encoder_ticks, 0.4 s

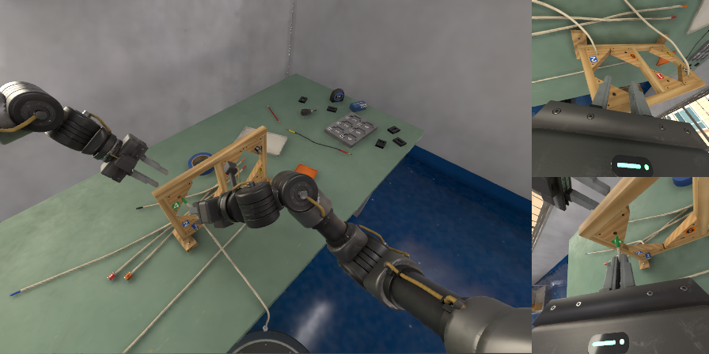R joints 35 -2 -47 107 -64 -51 -78, 441 176 229, 30 77 -56, 61 -61 -51, 4. L joints 83 56 -88 95 -63 22 -9, 536 296 240, 4 -58 -82, 62 -63 47, 32. Torso joints 854. Base. Head 0 50. Camera 127 1 725, 64 0 -77, 0 -100 0
2449,2023,1514,3267,1324,1468,1162,4,2998,2688,1052,3123,1333,2297,1948,32,854,0,0,2048,2047,2616

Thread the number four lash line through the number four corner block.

2461,2008,1510,3231,1343,1473,1138,0,2998,2688,1052,3123,1333,2298,1948,32,854,0,0,2048,2046,2616
